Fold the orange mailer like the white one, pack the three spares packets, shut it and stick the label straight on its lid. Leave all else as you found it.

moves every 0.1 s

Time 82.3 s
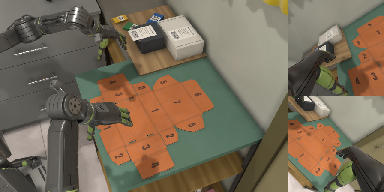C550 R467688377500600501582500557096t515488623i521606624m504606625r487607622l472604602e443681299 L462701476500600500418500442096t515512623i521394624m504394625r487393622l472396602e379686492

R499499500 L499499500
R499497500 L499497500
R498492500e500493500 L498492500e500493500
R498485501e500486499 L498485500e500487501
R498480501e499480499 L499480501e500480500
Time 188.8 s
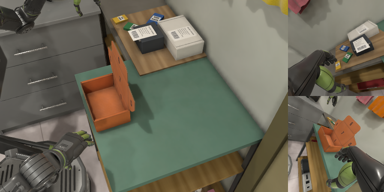C550 R440704364509598520537478590070t515504625i521589626m504589625r487590622l473591609e371675288 L438688531518598511418521447074t515498624i521409625m504408625r488408621l472406608e361702530

B500551429
B500547434
B500541441
B500535451
B500526464
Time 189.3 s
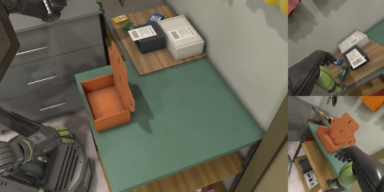C550 R424704369513598517558478579070t515504625i521589626m504589625r487590622l473591609e338675311 L462688533520598507408521468074t515498624i521409625m504408625r488408621l472406608e387702549

B500516478
hold
hold
hold
hold
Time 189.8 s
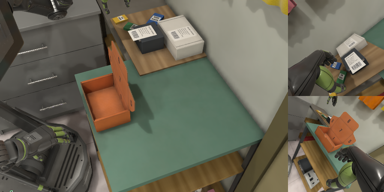C550 R422705369514598517561478576070t515504625i521589626m504589625r487590622l473591609e334675316 L466687531520598506407521471074t515498624i521409625m504408625r488408621l472406608e391702551

hold
L500500502
hold
hold
L503500503500502500500
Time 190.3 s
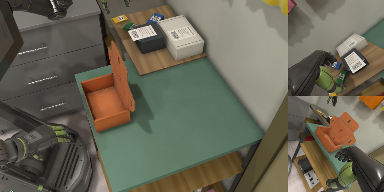C550 R422704370514598517561478577070t515504625i521589626m504589625r487590622l473591609e334675316 L466688532520598506407521471074t515498624i521409625m504408625r488408621l472406608e391702551

L519505519502510503500
L537511536504519506500
L546513544505523506500
L547513545505524505500
L546513544505523505500
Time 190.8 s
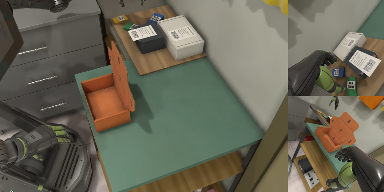C550 R422704370514598517561478577070t515504625i521589626m504589625r487590622l473591609e334675316 L484693549513599507401512504074t515498624i521409625m504408625r488408621l472406608e394693557

L544515542505522505500e530473504
L538518537504520504500e533478497
L533522532504518503500e534482492
L528526527504515503500
L524528522503512502500
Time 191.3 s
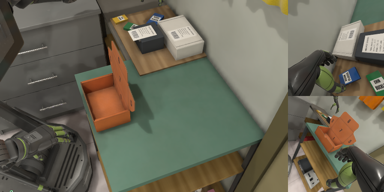C550 R422705370514598517561478577070t515504625i521589626m504589625r487590622l473591609e334675316 L503705569507599511408502539074t515498624i521409625m504408625r488408621l472406608e412681555

L515519513502508501500
hold
hold
hold
hold
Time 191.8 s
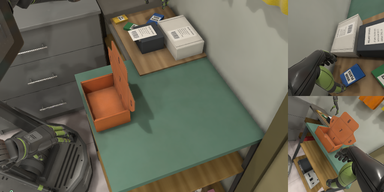C550 R422705370514598517561478577070t515504625i521589626m504589625r487590622l473591609e334675316 L507710572506599512411500546074t515498624i521409625m504408625r488408621l472406608e417678552

hold
hold
L499498499
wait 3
L499516501
L498534502
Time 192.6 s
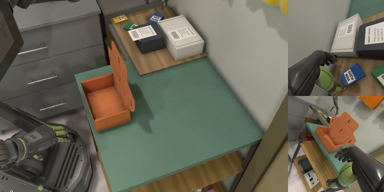C550 R422705370514598517561478577070t515504625i521589626m504589625r487590622l473591609e334675316 L507712572506599512411500545074t515498624i521409625m504408625r488408621l472406608e417679552

L499541501
L500538500
L499531499
L499521499
L499515499
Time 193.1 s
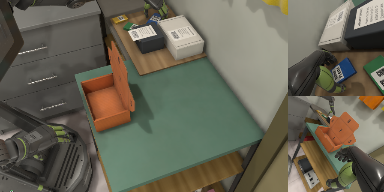C550 R422705370514598517561478577070t515504625i521589626m504589625r487590622l473591609e334675316 L507731572506599512411500546074t515498624i521409625m504408625r488408621l472406608e417685549

L499511500
L499505500
Li500499500
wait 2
Lt500495500i500506500m500505500r500505500l500505501
hold
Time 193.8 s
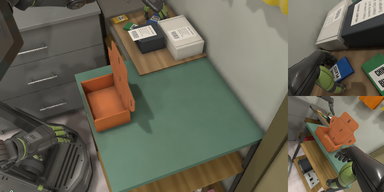C550 R422705370514598517561478577070t515504625i521589626m504589625r487590622l473591609e334675316 L507734572507599512411501545074t515498624i521409625m504409625r488409621l472408608e417685548

L499500500m500505500r500505500l500505501
Lt500495500i500506500m499505500r500505500l500507500
Lt500495500i500506500m499505500r500505500
L499500500t500495500i500507500m500505500r500505500l500505500
Lt500495500m500505500r500505500l500506500
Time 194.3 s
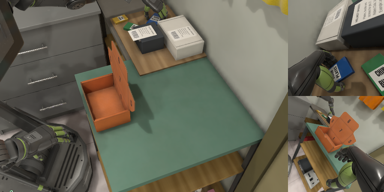C550 R422705370514598517561478577070t515504625i521589626m504589625r487590622l473591609e334675316 L507734572507599512411501545061t515492624i521415625m504418625r488417621l473418609e417685548

Lt500495500i500506500m500505500r500505500l500506500
L499499500t500495500i500506500m500505500r500505500l500506500
Lt500495500m500505500r500505500l500506500
Lt501500500i500505500m500499500r500501500l500506500
Li500505500m500499500r500499500l500505500
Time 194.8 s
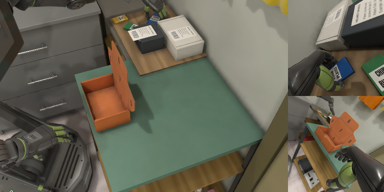C550 R422705370514598517561478577070t515504625i521589626m504589625r487590622l473591609e334675316 L507734572507599512411501545053t515489624i521420625m504422625r488423622l473428609e417685548

Ll500505500
Lt499500500i500505500l500505500
Ll500505500
Lt500493500i500502500m500502500r500501500l500492500
Lt501487499i500504499m500503499
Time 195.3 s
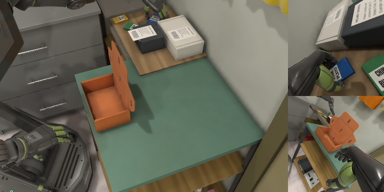C550 R422705370514598517561478577070t515504625i521589626m504589625r487590622l473591609e334675316 L507733572507599512411500545053t515490624i520422625m504422625r488422622l473433609e417685548

Lt501483498i500507499m500504499r500502500
hold
Lt500485498i500510499m500506499r500503500l500501500
hold
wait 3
L499485500
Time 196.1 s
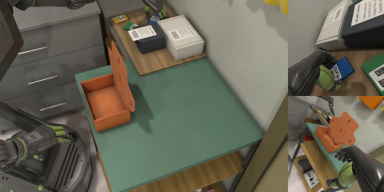C550 R422705370514598517561478577070t515504625i521589626m504589625r487590622l473591609e334675316 L507733572507599512411500545050t516486624i521422625m503422625r487423622l473426609e417685548

L499469500
L500457500
L499453499
L498448498
L496447495500501500500
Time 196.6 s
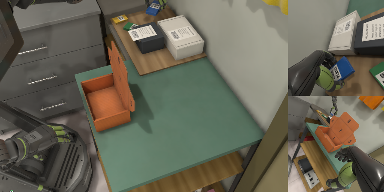C550 R422705370514598517561478577070t515504625i521589626m504589625r487590622l473591609e334675316 L507712572506599512411500545049t516487624i521422625m503422625r487423622l473426609e416679552

L485455482500504500500
L473466467500507500500
L462483455500509500500
L456496447499510500500
L454504444499510501500
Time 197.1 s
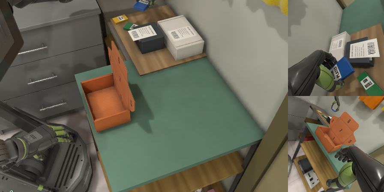C550 R422705370514598517561478577070t515504625i521589626m504589625r487590622l473591609e334675316 L492698553509599512418500557049t516487624i521422625m503422625r487423622l473426609e404684558

L455505444499510501500
L455505444499511501500
L455505444499511501500e478521494
L455505444499510501500e482521491
L456505444499510500500
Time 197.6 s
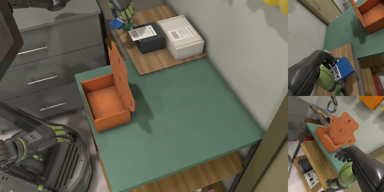C550 R422704370514598517561478577070t515504625i521589626m504589625r487590622l473591609e334675316 L467700523510599510430500571049t516487624i521422625m503422625r487423622l473426609e390695557

L456505444499511500500
L456505444499511501500
L456504444498510504500
L458504443497510508500e512509488
L465504440497511512500e532508481
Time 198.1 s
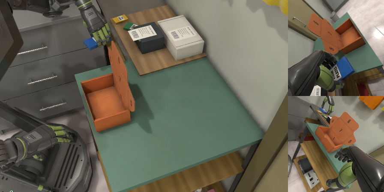C550 R422704370514598517561478577070t515504625i521589626m504589625r487590622l473591609e334675316 L443703493507599507445498584049t516487624i521422625m503422625r487423622l473426609e388701553

L475504437498511513500e546502477
L493502437500509504500e550500471
L510500438501506492500e545506459
L521500439499505488500e539510451
L527499441498505490500e533508450
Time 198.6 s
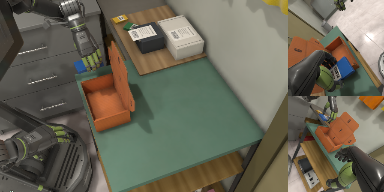C550 R422705370514598517561478577070t515504625i521589626m504589625r487590622l473591609e334675316 L441705460508599508458496591049t516487624i521422625m503422625r487423622l473426609e412704534

L530501443498505495500
L529505446498504498500
L520518461499503499500
L511527479499502499500
L504520492
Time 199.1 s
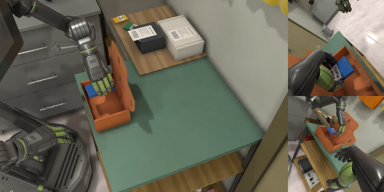C550 R422705370514598517561478577070t515504625i521589626m504589625r487590622l473591609e334675316 L453712437512599506463499593049t516487624i521422625m503422625r487423622l473426609e420706515

L501507498
hold
hold
L501514500
L502530501
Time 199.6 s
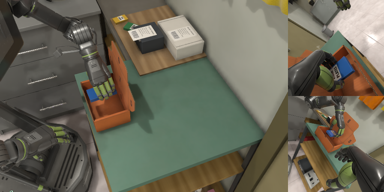C550 R422705370514598517561478577070t515504625i521589626m504589625r487590622l473591609e334675316 L453716436513599505464500593049t516487624i521422625m503422625r487423622l473426609e418708516

L501537502
L500536501
L499529501
L499520501
L500513500
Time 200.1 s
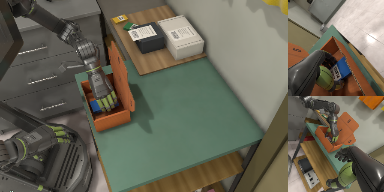C550 R422705370514598517561478577070t515504625i521589626m504589625r487590622l473591609e334675316 L454733436513599505464500593049t516487624i521422625m503422625r487423622l473426609e410712520

L500510501
L500505501m501505499r500503499
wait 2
L499500501t499488499i500506500m500504500r500502500
L499499501t500496500i500502500m500501500r500501500
L500499501t500501500i500499500m500499500r500499500l500499500
Lt500503500i500497500m500497500r500497500l500496500
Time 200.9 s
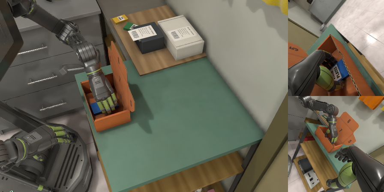C550 R422705370514598517561478577070t515504625i521589626m504589625r487590622l473591609e334675316 L454736436513599505464500593052t516488624i521422625m504422626r487423622l473426609e409713520

Lt500504500i500495500m500495500r500495500l500494500
Li500494500m500495500r500493500l500488500
Lt500501500i500494500l500491500
hold
Li501500500l500499500
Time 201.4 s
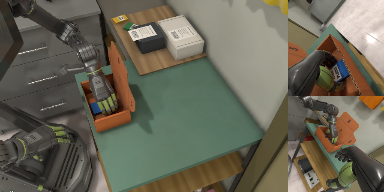C550 R422705370514598517561478577070t515504625i521589626m504589625r487590622l473591609e334675316 L454736436513599505464500593061t515491624i521414625m504416625r487415622l473413609e409713520

Li500501500
hold
L500499502t500499500i500501500
hold
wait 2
L500475501t500503500i500497500m500496500r500497500l500497500
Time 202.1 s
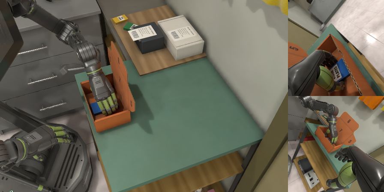C550 R422705370514598517561478577070t515504625i521589626m504589625r487590622l473591609e334675316 L454735436513599506464499593060t515491624i521415625m504416625r487415622l473413609e409713520

L499450502
L498440504
L495444509
L486455526e511488509
L477469545e494493530
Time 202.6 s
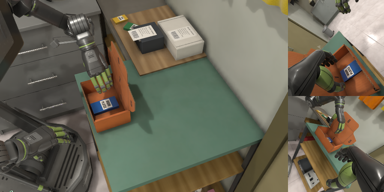C550 R422705370514598517561478576070t515504625i521589626m504589625r487590622l473591609e334675316 L450707444513599505464500593066t515493624i521413625m504412625r487412622l473410609e420705519

L470486559500500502500e476495548
L468497565500499504500
L472502567500496510500
L480503567499490514500e450481557
L495501561499482511500e452483544
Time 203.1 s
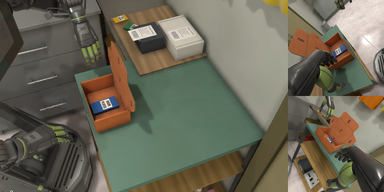C550 R422705370514598517561478577070t515504625i521589626m504589625r487590622l473591609e334675316 L436705479499600504454496589066t515494624i521413625m504412625r487412622l473410609e399699550

L508499553499475506500e459486530
L516499545500471501500e468490518
L520499539502470498500e478496509
L521498536503470496500
L521498536503470495500
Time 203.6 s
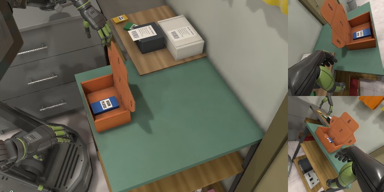C550 R422705370514598517561478577070t515504625i521589626m504589625r487590622l473591609e334675316 L445704501499600504415497553066t515494624i521413625m504412625r487412622l473410609e383695559

L521498535503471493500
L521498534502471492500
L521498535501470495500
L522498536500470498500
L523498536499471499500
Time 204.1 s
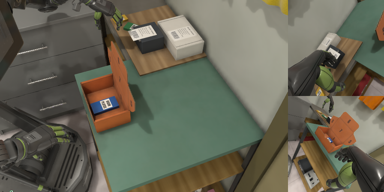C550 R422704370514598517561478577070t515504625i521589626m504589625r487590622l473591609e334675316 L457703520504600506400504500066t515494624i521413625m504412625r487412622l473410609e381697558

L523498536499471500500
L522498536498470501500
L522498536498470500500
L522499535499471500500
L522501535499471500500
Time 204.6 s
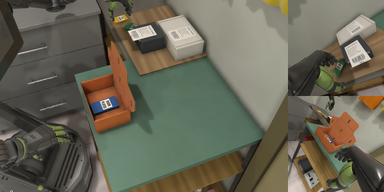C550 R422704370514598517561478577070t515504625i521589626m504589625r487590622l473591609e334675316 L469702539501600504416503447066t515494624i521413625m504412625r487412622l473410609e391695557

L522505535498471500500
L521511535498471500500
L521517535499471500500
L520520532499473500500
L512514520499483500500
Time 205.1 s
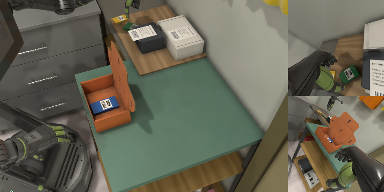C550 R422705370514598517561478577070t515504625i521589626m504589625r487590622l473591609e334675316 L481710557499600500454499411066t515494624i521413625m504412625r487412622l473410609e402695551

hold
hold
hold
hold
hold
L500500499
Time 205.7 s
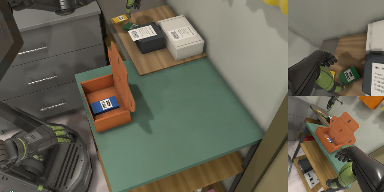C550 R422705370514598517561478577070t515504625i521589626m504589625r487590622l473591609e334675316 L481710558500600500455500411066t515494624i521413625m504412625r487412622l473410609e403696551

L500500499
hold
hold
L500517500
L500534501
L499541501
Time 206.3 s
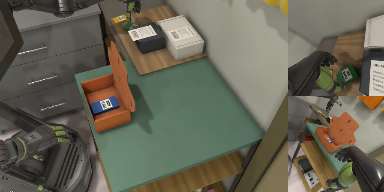C550 R422705370514598517561478577070t515504625i521589626m504589625r487590622l473591609e334675316 L481718558499600500455500411066t515494624i521413625m504412625r487412622l473410609e400699550

L500537500
L500530499
L499521500
L499515500
L499511500
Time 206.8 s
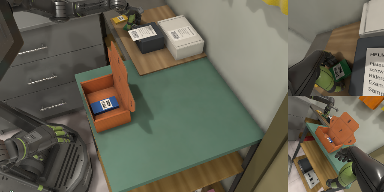C550 R422705370514598517561478577070t515504625i521589626m504589625r487590622l473591609e334675316 L481733558500600500455500411066t515494624i521413625m504412625r487412622l473410609e396703547

L500505500
hold
hold
L500503500
Lt500494500i500506500m500505500r500505500l500504500
L499502500
